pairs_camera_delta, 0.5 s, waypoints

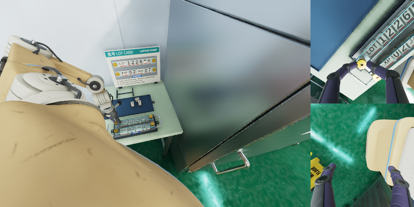R 212 816 523, 0 64 77, -73 -53 44, 126, tips 0 -74 146, 0 74 147. L -256 122 683, -1 63 77, 85 41 -33, 20, tips 0 18 145, 0 -19 146. Base. Head 43 50. Camera 1519, 0 -64 -77

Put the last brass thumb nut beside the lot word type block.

R: position x=+0 y=+0 z=+0 thumb thumb_x=+0 thumb_y=+0 thumb_z=+0 index index_x=+0 index_y=+0 index_z=+0 | L: position x=+1 y=+0 z=+0 rotation rx=+0.0 ry=-12.5 rz=-15.8 grip=+6 thumb thumb_x=+0 thumb_y=+3 thumb_z=+0 index index_x=+0 index_y=-3 index_z=+0
